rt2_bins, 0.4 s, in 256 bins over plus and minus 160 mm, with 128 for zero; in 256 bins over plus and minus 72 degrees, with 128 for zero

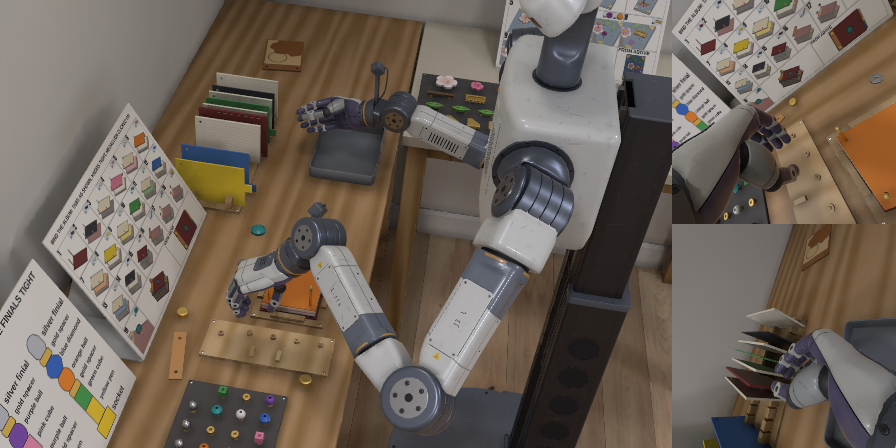R 530 -375 115, 90 42 -15, 34 -86 -37, 10, tips 15 35 124, 21 59 125, 4 59 125, -13 60 121, -27 62 110. L 498 202 96, 0 0 -100, -100 0 0, 31, tips 15 -24 125, 21 -70 126, 4 -70 126, -12 -70 122, -28 -72 110. Base. Camera 230 1342 1325, 9 -75 -66, -98 -17 6

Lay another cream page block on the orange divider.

0 152 58 118 102 119 96 229 128 128 128 128 128 128 128 128 128 128 128 128 128 128 128 128 128 128 128 128 128 173 128 128 128 128 128 128 128 128 128 128 128 128 128 128 128 128 128 128
